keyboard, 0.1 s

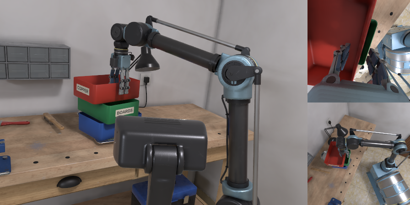R -138 279 1175, -1 100 1, 71 1 -71, 60. Camera 540, 2 27 96, 100 -9 0

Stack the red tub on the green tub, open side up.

> r3
